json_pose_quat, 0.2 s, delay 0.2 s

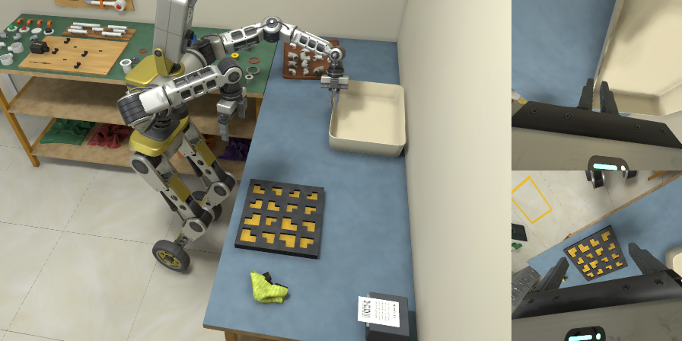R 392 -186 341, 0 0 -100, 0 100 0, 110. L 585 333 105, 15 -40 -91, 97 22 6, 13. Base. Camera 924 -1141 1292, -29 62 -73, 91 41 -2
{"right": {"position": [0.392, -0.186, 0.341], "rotation": [0.000, -0.001, 1.000, 0.000], "gripper": 0.110}, "left": {"position": [0.585, 0.333, 0.105], "rotation": [0.187, 0.615, 0.758, -0.110], "gripper": 0.013}, "base": [0.000, 0.000, 0.000]}

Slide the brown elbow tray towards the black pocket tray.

{"left": {"position": [0.522, 0.383, 0.126], "rotation": [0.170, 0.811, 0.558, -0.045]}}
